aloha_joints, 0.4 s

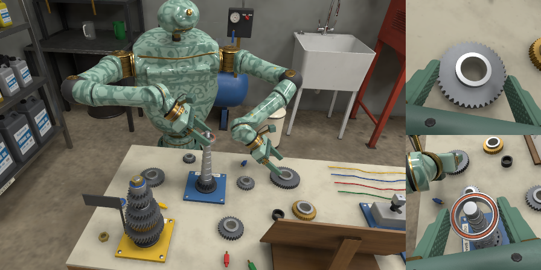R joints 107 29 -88 97 -91 51 -24, 556 42 1021, 19 74 -65, 97 -25 0, 59. L joints 102 40 -116 107 91 -127 1, 546 334 846, 35 69 -64, 89 -46 -1, 82. Torso joints 238. Base. Camera 1275 -118 1534, -81 16 -57, 19 98 1
[1.786, 0.698, -2.024, 1.864, 1.592, -2.215, 0.013, 0.75, 1.862, 0.508, -1.544, 1.697, -1.589, 0.892, -0.421, 0.54, 0.238, 0.000, 0.000, 0.000]

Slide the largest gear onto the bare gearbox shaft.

[1.790, 0.699, -2.024, 1.867, 1.595, -2.218, 0.015, 0.75, 1.743, 0.509, -1.617, 1.703, -1.655, 0.754, -0.403, 0.44, 0.237, 0.000, 0.000, 0.000]
